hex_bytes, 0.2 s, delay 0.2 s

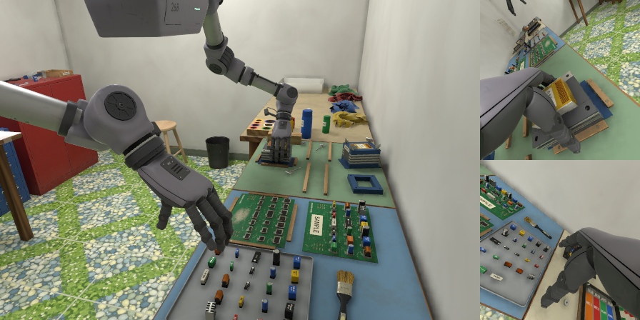R -85 316 442, 0 100 0, 96 0 -27, 96, tips 15 -12 123, 26 105 124, 5 106 125, -16 106 122, -40 102 103. L 143 500 1218, -1 100 0, 26 0 96, 96, tips 15 18 121, 26 -110 123, 5 -106 125, -16 -107 122, -40 -102 103. Base. Camera 1316, -1 40 92, 100 2 0

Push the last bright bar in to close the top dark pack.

8008008008008008000008008008008008008008008008008008008008008008008038077AB8008008001A78017E580980380B80C800800800800800800800800800800800800
